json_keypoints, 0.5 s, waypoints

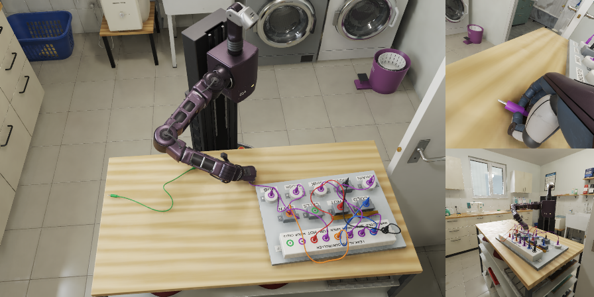R 353 -254 -3, -29 19 -94, 55 84 0, 1, tips 15 28 89, 16 48 90, 5 36 61, -8 34 54, -18 33 49. Base. Camera 984 -978 1427, -44 42 -79, 71 70 -3
{"arm": {"points": [387.3, -276.6, 109.8, 347.2, -263.3, -3.0, 358.9, -245.4, -3.1], "thumb": [14.6, 28.2, 89.0], "index": [15.6, 48.1, 90.0], "middle": [5.3, 36.5, 61.0], "ring": [-8.3, 33.6, 54.1], "little": [-18.1, 33.2, 48.8]}, "base": [0.0, 0.0, 0.000]}

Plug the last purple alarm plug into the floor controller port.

{"arm": {"points": [387.4, -276.5, 110.0, 347.7, -262.5, -2.8, 358.6, -245.8, -2.8], "thumb": [15.6, 32.5, 87.9], "index": [16.3, 43.5, 89.2], "middle": [5.3, 36.5, 56.5], "ring": [-8.3, 33.5, 50.8], "little": [-17.6, 33.2, 45.8]}, "base": [0.1, 0.1, 0.000]}
